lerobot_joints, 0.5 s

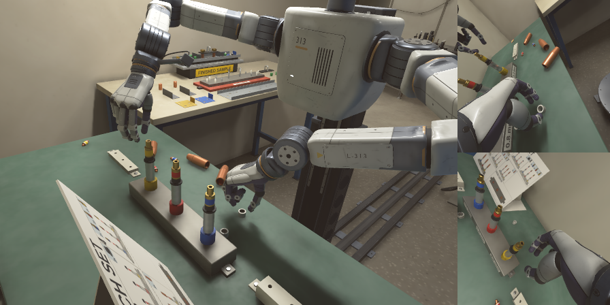R joints 103 48 -108 107 75 -48 36, 580 -150 172, 0 0 -100, 87 50 0, 30, tips 15 24 124, 24 69 125, 6 69 125, -10 40 66, -21 39 59. L joints 84 49 -108 117 79 -35 -6, 435 84 40, 0 0 -100, -26 97 0, 29, tips 15 -25 124, 24 -69 125, 6 -69 125, -10 -41 66, -21 -39 60. Torso joints 689. Base. Camera 879 488 502, -60 -64 -48, -75 66 7
{"right_j1.pos": 103.4, "right_j2.pos": 48.4, "right_j3.pos": -107.6, "right_j4.pos": 106.6, "right_j5.pos": 75.3, "right_j6.pos": -48.1, "right_j7.pos": 35.8, "right_grip.pos": 31, "right_thumb_x.pos": 15.0, "right_thumb_y.pos": 24.5, "right_thumb_z.pos": 124.0, "right_index_x.pos": 24.0, "right_index_y.pos": 69.5, "right_index_z.pos": 124.7, "right_middle_x.pos": 6.0, "right_middle_y.pos": 69.1, "right_middle_z.pos": 125.0, "right_ring_x.pos": -10.2, "right_ring_y.pos": 40.2, "right_ring_z.pos": 66.0, "right_little_x.pos": -21.4, "right_little_y.pos": 38.8, "right_little_z.pos": 59.3, "left_j1.pos": 83.9, "left_j2.pos": 49.0, "left_j3.pos": -107.9, "left_j4.pos": 117.3, "left_j5.pos": 79.2, "left_j6.pos": -35.1, "left_j7.pos": -5.9, "left_grip.pos": 30, "left_thumb_x.pos": 15.1, "left_thumb_y.pos": -24.9, "left_thumb_z.pos": 124.0, "left_index_x.pos": 23.7, "left_index_y.pos": -68.9, "left_index_z.pos": 125.3, "left_middle_x.pos": 6.3, "left_middle_y.pos": -68.6, "left_middle_z.pos": 125.0, "left_ring_x.pos": -9.7, "left_ring_y.pos": -40.6, "left_ring_z.pos": 65.8, "left_little_x.pos": -21.0, "left_little_y.pos": -39.1, "left_little_z.pos": 59.8, "t1.pos": 688.6, "forward.pos": 0.0, "left.pos": 0.0, "turn_left.pos": 0.0}

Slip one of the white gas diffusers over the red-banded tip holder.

{"right_j1.pos": 103.4, "right_j2.pos": 48.4, "right_j3.pos": -107.6, "right_j4.pos": 106.6, "right_j5.pos": 75.3, "right_j6.pos": -48.2, "right_j7.pos": 35.9, "right_grip.pos": 31, "right_thumb_x.pos": 14.4, "right_thumb_y.pos": 24.6, "right_thumb_z.pos": 124.0, "right_index_x.pos": 24.0, "right_index_y.pos": 69.3, "right_index_z.pos": 124.7, "right_middle_x.pos": 6.4, "right_middle_y.pos": 69.0, "right_middle_z.pos": 124.7, "right_ring_x.pos": -10.2, "right_ring_y.pos": 40.2, "right_ring_z.pos": 66.2, "right_little_x.pos": -20.6, "right_little_y.pos": 39.0, "right_little_z.pos": 58.6, "left_j1.pos": 81.4, "left_j2.pos": 48.1, "left_j3.pos": -108.5, "left_j4.pos": 115.6, "left_j5.pos": 77.0, "left_j6.pos": -33.4, "left_j7.pos": -6.0, "left_grip.pos": 30, "left_thumb_x.pos": 14.7, "left_thumb_y.pos": -24.2, "left_thumb_z.pos": 124.1, "left_index_x.pos": 23.8, "left_index_y.pos": -69.3, "left_index_z.pos": 125.4, "left_middle_x.pos": 6.3, "left_middle_y.pos": -68.6, "left_middle_z.pos": 125.0, "left_ring_x.pos": -9.8, "left_ring_y.pos": -40.2, "left_ring_z.pos": 65.5, "left_little_x.pos": -21.6, "left_little_y.pos": -39.1, "left_little_z.pos": 59.4, "t1.pos": 688.6, "forward.pos": -0.1, "left.pos": 0.0, "turn_left.pos": 0.0}
